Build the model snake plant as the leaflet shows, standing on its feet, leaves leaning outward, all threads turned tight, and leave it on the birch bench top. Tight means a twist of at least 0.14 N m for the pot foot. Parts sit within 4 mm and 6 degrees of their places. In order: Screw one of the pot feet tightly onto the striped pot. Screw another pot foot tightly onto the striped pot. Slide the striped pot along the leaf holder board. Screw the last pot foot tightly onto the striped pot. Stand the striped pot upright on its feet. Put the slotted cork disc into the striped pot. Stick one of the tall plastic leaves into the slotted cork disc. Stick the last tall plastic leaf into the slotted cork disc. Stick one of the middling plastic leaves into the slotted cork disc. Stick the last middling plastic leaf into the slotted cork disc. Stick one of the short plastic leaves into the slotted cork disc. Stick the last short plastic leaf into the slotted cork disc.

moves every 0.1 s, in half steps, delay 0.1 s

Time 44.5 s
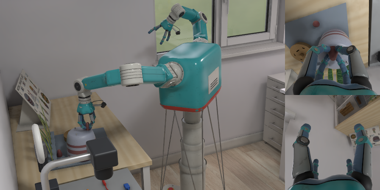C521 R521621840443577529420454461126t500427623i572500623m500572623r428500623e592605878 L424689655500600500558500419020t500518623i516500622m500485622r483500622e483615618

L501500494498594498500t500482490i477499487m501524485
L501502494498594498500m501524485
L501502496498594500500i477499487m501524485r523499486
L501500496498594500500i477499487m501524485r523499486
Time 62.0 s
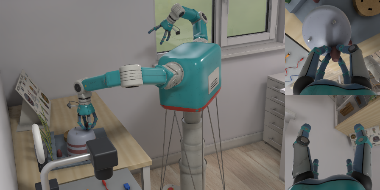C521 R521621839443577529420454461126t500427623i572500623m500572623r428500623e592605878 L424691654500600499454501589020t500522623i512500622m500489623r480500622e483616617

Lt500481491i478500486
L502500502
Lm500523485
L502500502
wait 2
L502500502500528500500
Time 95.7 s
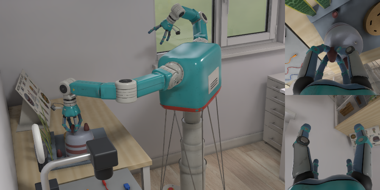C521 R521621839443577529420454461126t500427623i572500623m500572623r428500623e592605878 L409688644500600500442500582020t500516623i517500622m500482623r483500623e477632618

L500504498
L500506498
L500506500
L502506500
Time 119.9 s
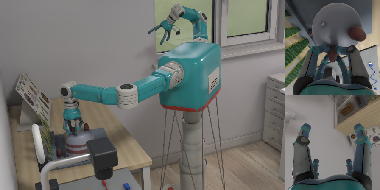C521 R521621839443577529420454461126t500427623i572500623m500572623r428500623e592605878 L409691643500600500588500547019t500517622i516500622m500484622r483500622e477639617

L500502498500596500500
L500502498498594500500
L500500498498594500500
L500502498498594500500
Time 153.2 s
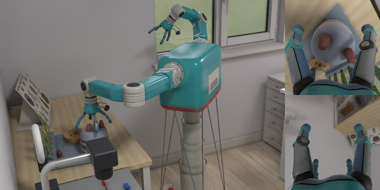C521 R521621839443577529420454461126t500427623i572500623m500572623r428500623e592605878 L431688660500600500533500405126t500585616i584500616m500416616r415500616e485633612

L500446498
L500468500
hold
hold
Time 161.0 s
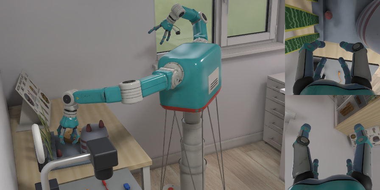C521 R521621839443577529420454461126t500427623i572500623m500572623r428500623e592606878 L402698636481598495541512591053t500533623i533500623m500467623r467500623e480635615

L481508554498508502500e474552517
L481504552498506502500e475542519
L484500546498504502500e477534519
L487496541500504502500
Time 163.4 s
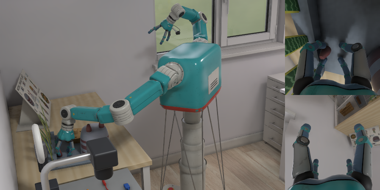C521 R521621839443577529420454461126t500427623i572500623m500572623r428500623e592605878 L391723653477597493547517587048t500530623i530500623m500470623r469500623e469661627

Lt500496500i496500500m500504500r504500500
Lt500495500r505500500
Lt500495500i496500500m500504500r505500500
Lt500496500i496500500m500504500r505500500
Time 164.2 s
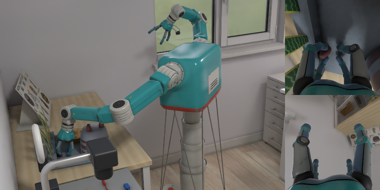C521 R521621839443577529420454461126t500427623i572500623m500572623r428500623e592605878 L391723653477597493547517587032t500522622i524500622m500476622r479500622e469661627

Lt500494498i490500496m500510496r508500497
Lt500493497i488500495m500512495r510500495
Lt500504502i499500501m500500501r495500502
L502498500
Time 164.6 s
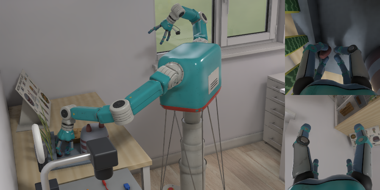C521 R521621839443577529420454461126t500427623i572500623m500572623r428500623e592605878 L391723653477597493547517587027t500517621i524500622m500476623r485500619e469661627

L505498507501500496500
L510496513503500492500m500501500
L512496518503500490500
L512496518504500488500
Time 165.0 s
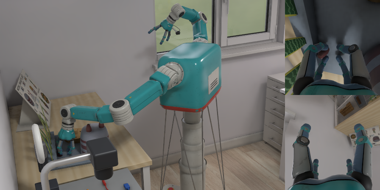C521 R521621839443577529420454461126t500427623i572500623m500572623r428500623e592605878 L393723655481598495547514587033t500523623i523500623m500476623r477500623e468661628

L514496518504500488500
L512496518503500490500
L512496518503500490500
L510496515501500490500
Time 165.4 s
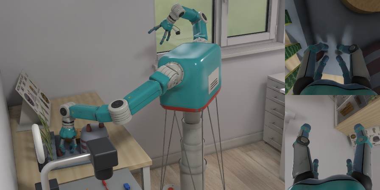C521 R521621839443577529420454461126t500427623i572500623m500572623r428500623e592605878 L396722659489599497548508587033t500523623i523500623m500477623r477500623e467662630

L507496509
hold
hold
hold
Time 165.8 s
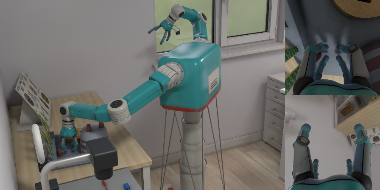C521 R521621839443577529420454461126t500427623i572500623m500572623r428500623e592605878 L397722660492600497549507587033t500523623i523500623m500477623r477500623e466662631

L497498490499500504500t500504500i504500500m500496500r496500500
L492496481499502510500t500507500i507500500m500493500r493500500
L489496476498502514500
L489498476498500516500
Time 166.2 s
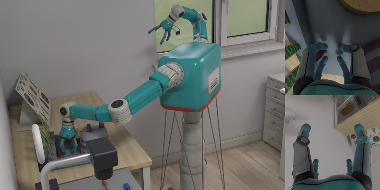C521 R521621839443577529420454461126t500427623i572500623m500572623r428500623e592605878 L395722657486599496549510587044t500529623i528500623m500472623r472500623e468661629

L486500482496500516500
L482500486496500516500
L481500490496500514500
L485498494497500508500
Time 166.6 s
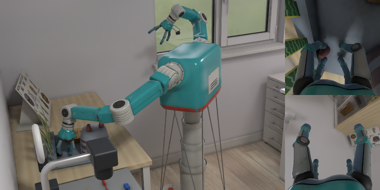C521 R521621839443577529420454461126t500427623i572500623m500572623r428500623e592605878 L391723654475597494547518586047t500530623i530500623m500470623r470500623e470661627

L492498497
hold
hold
L500498500t500495500i495500500m500505500r504500500
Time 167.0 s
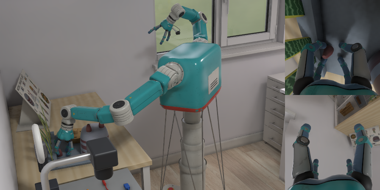C521 R521621839443577529420454461126t500427623i572500623m500572623r428500623e592605878 L390723653474596493547519586047t500530623i530500623m500470623r470500623e469662628

L498498500m500511500r510500500
L496498499t500494500i494500500m500505500r505500500
L496498499t500494500i494500500m500506500r505500500
Lt500495500i494500500m500504500r504500500
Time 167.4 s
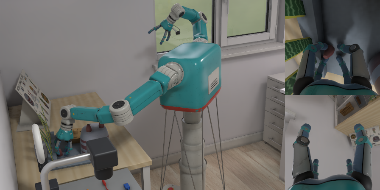C521 R521621839443577529420454461126t500427623i572500623m500572623r428500623e592605878 L389723653474596493547519586033t500523623i524500623m500477624r476500623e469662628

L498496500t500497499i495500498m500507498r506500498
Lt500495497i490500496m500512495r510500496
Lt500499500i497500499m500502499r501500500
hold
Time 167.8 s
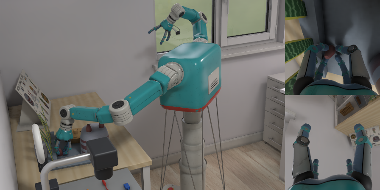C521 R521621839443577529420454461126t500427623i572500623m500572623r428500623e592605878 L388723653474596493547519586025t500518622i522500623m500480623r484500621e468662629

Li497500500
Lm500502500
Li496500499
Li496500499
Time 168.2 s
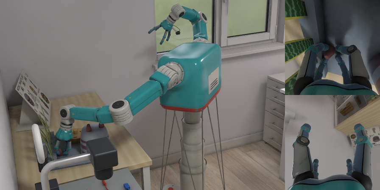C521 R521621839443577529420454461126t500427623i572500623m500572623r428500623e592605878 L388723653474596493547519586028t500520623i522500624m500478624r481500623e468662628

Lt500501500r499500500
L502500500503500494500t500503500i498500499m500501499r497500500
L505500505504500486500
L507502507505500478500
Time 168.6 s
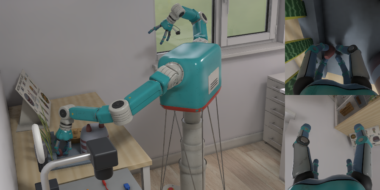C521 R521621839443577529420454461126t500427623i572500623m500572623r428500623e592605878 L389723654478597494548516586031t500522623i522500624m500477624r479500623e467662630

L505504507507500475500i499500499m500502499
L503506506507500475500
L503506504507500477500i499500499m500503498
L504504502504500482500
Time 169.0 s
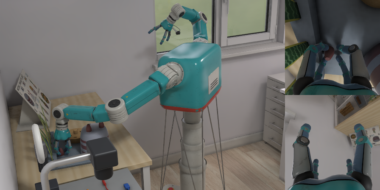C521 R521621839443577529420454461126t500427623i572500623m500572623r428500623e592605878 L390723655496600499549503587033t500523623i523500623m500476623r478500623e462663637

hold
L502498500i499500500m500501500
Li501500500m500499501
hold
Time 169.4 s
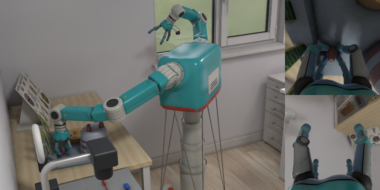C521 R521621839443577529420454461126t500427623i572500623m500572623r428500623e592605878 L390724655500600500549500587031t500523623i521500623m500478622r478500623e461663638

hold
Lt500495500i496500500m500504500r504500500
L500496500
Lt500495500m500504500r504500500
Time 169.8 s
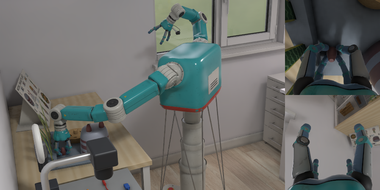C521 R521621839443577529420454461126t500427623i572500623m500572623r428500623e592605878 L390724655499600500549500587026t500519623i520500623m500480623r480500623e461663638

Lt500495500i496500500m500504500r505500500
Lt500499500i496500500m500499500r505500500
Lt500497498i496500498m500505498r504500498
Lt500492495i489500494m500513494r511500494
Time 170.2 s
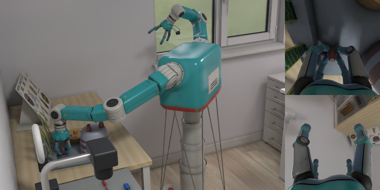C521 R521621839443577529420454461126t500427623i572500623m500572623r428500623e592605878 L390724655499600500549500587024t500517624i518500623m500481623r482500624e461663638

Lt500487493i483500490m500519490r518500490
Lt500487493i482500490m500519490r519500490
Li483500491r518500490
hold
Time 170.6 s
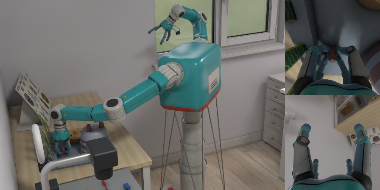C521 R521621839443577529420454461126t500427623i572500623m500572623r428500623e592605878 L390724655499600500549500587020t500516622i517500622m500483622r483500622e461663638

hold
L504472501t500488494
L506446501
L506426501
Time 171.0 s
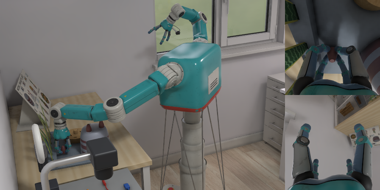C521 R521621839443577529420455461126t500427623i572500623m500572623r428500623e592605878 L391718656499600500549501587020t500516622i517500622m500483622r483500622e461660637

L506414501
L506400501
L514394504500496500500
L542408516500478500500e518458468
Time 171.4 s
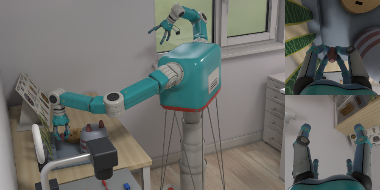C521 R521621839443577529420455461126t500427623i572500623m500572623r428500623e592605878 L392698656499600500548501588020t500516622i517500622m500483622r483500622e461652633

L571428525500458500500e536462452
L585446527502450498500e540468453
L583454527502450498500e540470459
L577460526500452498500e532466468
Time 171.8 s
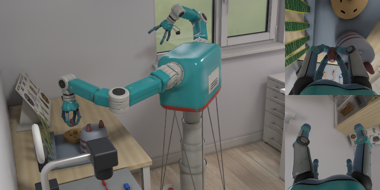C521 R521621839443577529420455461126t500427623i572500623m500572623r428500623e592605878 L409685662499600499516501599020t500516622i517500622m500483622r483500622e469644623

L569464525500456498500e530468474
L562468522502462498500
L554474519502466500500e524460483
L543490514500474500500e522456487
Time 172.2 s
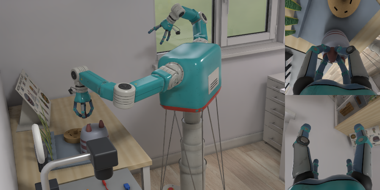C521 R521621839443577529420454461126t500427623i572500623m500572623r428500623e592605878 L422678666499600499487501599020t500516622i517500622m500483622r483500622e475636618

L531504510500482498500e515470492
L516516504502490498500
L504522501
L500514500
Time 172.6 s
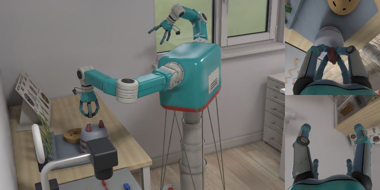C521 R521621839443577529420455461126t500427623i572500623m500572623r428500623e592605878 L426681668500600500478500598020t500516622i517500622m500483622r483500622e478633617

hold
hold
hold
L498506500
L496514501
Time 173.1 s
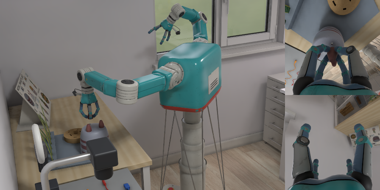C521 R521621839443577529420454461126t500427623i572500623m500572623r428500623e592605878 L426682668500600500478500598020t500516622i517500622m500483622r483500622e477634617

L494516501
L494516501
L496516501
L496514501
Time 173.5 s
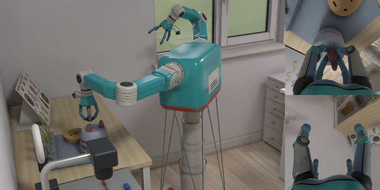C521 R521621839443577529420454461126t500427623i572500623m500572623r428500623e592605878 L425686668500600500478500598020t500516622i517500622m500483622r483500622e476637618

L498508500
hold
hold
hold
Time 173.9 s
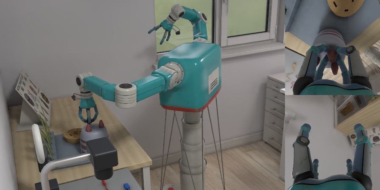C521 R521621839443577529420454461126t500427623i572500623m500572623r428500623e592605878 L424688669500600500478500598020t500516622i517500622m500483622r483500622e476638618

L500500500
L500502500
L502504500
L502506500
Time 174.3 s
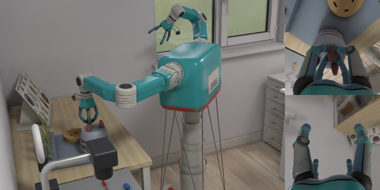C521 R521621839443577529420454461126t500427623i572500623m500572623r428500623e592605878 L424689669500600500478500598020t500516622i517500622m500483622r483500622e476638618

L502506500
L500506500
L500498500
hold
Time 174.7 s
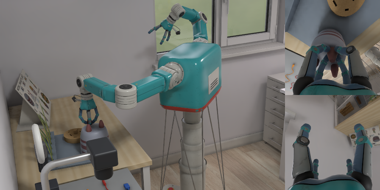C521 R521621839443577529420455461126t500427623i572500623m500572623r428500623e592605878 L425690669501600500478500598020t500516622i517500622m500483622r484500622e476639618

hold
hold
hold
hold
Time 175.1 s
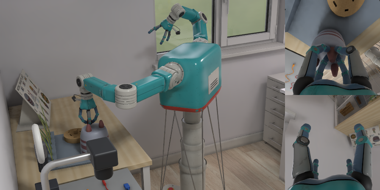C521 R521621839443577529420454461126t500427623i572500623m500572623r428500623e592605878 L424690669500600500478500598020t500516622i517500622m500483622r484500622e476638618

hold
L502500498
hold
L502500498
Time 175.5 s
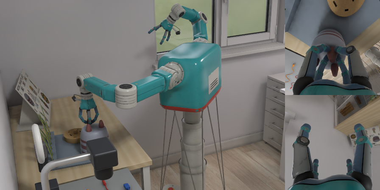C521 R521621839443577529420454461126t500427623i572500623m500572623r428500623e592605878 L425690669500600500478500598020t500516622i517500622m500483622r484500622e476638618

L500500498
L500500500
L502502500
hold
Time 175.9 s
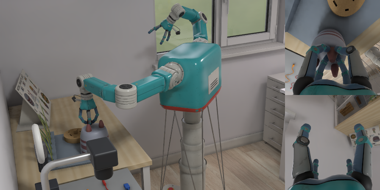C521 R521621839443577529420454461126t500427623i572500623m500572623r428500623e592605878 L425690669500600500478500598020t500516622i517500622m500483622r484500622e476639618

hold
L500500500
hold
hold
hold
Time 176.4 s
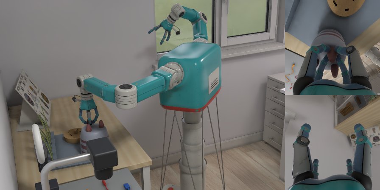C521 R521621839443577529420454461126t500427623i572500623m500572623r428500623e592605878 L425691668500600500478500598020t500516622i517500622m500483622r484500622e476639618

hold
hold
L500502498
hold
hold
L500500498
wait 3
L502502500498520500500
L502502500498556500500
L500500498500582500500
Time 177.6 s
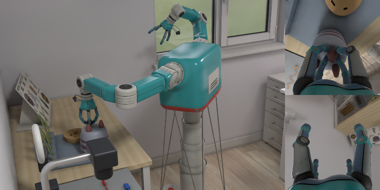C521 R521621839443577529420454461126t500427623i572500623m500572623r428500623e592605878 L425691669500600499497501600020t500516622i517500622m500483622r484500622e476639618

L500500498500592500500
L500502500498594500500
L500500500498594500500
L500500500498592498500
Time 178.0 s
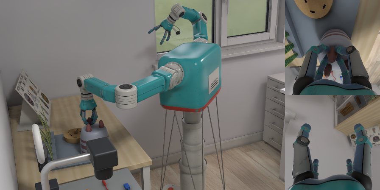C521 R521621839443577529420454461126t500427623i572500623m500572623r428500623e592605878 L425691668500600499561501579020t500516622i517500622m500483622r484500622e476639618

L500500500498592498500
L500500500500592500500
L500500500500594500500
L500502500500594500500
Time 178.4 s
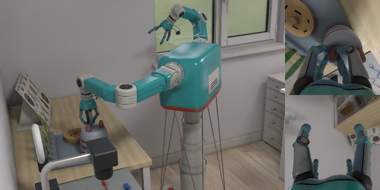C521 R521621839443577529420454461126t500427623i572500623m500572623r428500623e592605878 L425691668500600499598500522020t500516622i517500622m500483622r484500622e476639618

L500500500498592500500
L500500500498592500500
L500502500498592498500
L500500500500592498500
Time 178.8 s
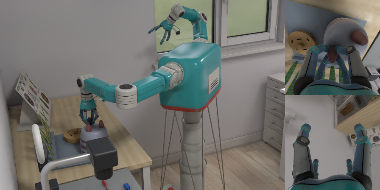C521 R521621839443577529420454461126t500427623i572500623m500572623r428500623e592605878 L425691668500600499589500455020t500516622i517500622m500483622r484500622e476639618

L500500500500592500500
L500502502498592500500
L500500502498592500500
L500500502500592500500
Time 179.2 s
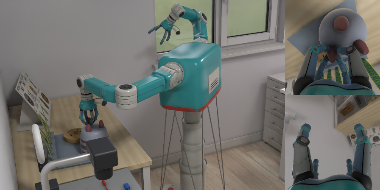C521 R521621839443577529420454461126t500427623i572500623m500572623r428500623e592605878 L425691668500600499539499408020t500516622i517500622m500483622r484500622e476639618

L500500500500592500500
L502500502498592500500
L502502502498592498500
L502502502500592498500
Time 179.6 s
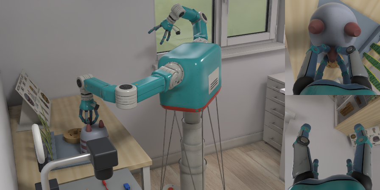C521 R521621839443577529420454461126t500427623i572500623m500572623r428500623e592605878 L424691668500600499472499404020t500516622i517500622m500483622r484500622e476639618

L502500500500592500500
L502500500500592500500
L502502502498592500500t500489495m501518491r519500490
L502500500498592500500
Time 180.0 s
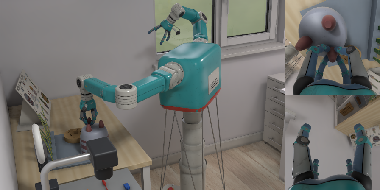C521 R521621839443577529420454461126t500427623i572500623m500572623r428500623e592605878 L424691668500600499417499444020t500516622i517500622m500483622r484500622e476639618

L502500500498594498500
L502502500498592498500
L502502500500592500500t500488494m501518491
L502500500500592500500m501518491r518500490
